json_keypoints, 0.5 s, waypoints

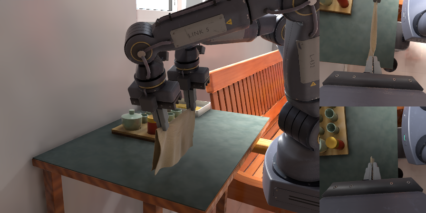R 380 197 168, 1 -31 -95, -100 -3 0, 2. L 372 391 166, 0 -42 -91, -100 -4 1, 2. Base. Camera 31 1024 411, 47 -84 -27, -87 -49 0
{"right": {"points": [379.1, 233.9, 282.6, 391.4, 197.5, 168.4, 369.3, 196.8, 168.3]}, "left": {"points": [371.4, 441.4, 275.2, 361.0, 390.4, 166.5, 382.9, 391.2, 166.3]}, "base": [0.0, 0.0, 0.000]}

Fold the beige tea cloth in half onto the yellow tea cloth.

{"right": {"points": [379.1, 234.0, 282.3, 391.3, 197.6, 168.1, 369.5, 196.9, 168.1]}, "left": {"points": [371.5, 441.6, 275.0, 362.0, 390.5, 166.4, 382.0, 391.2, 166.1]}}
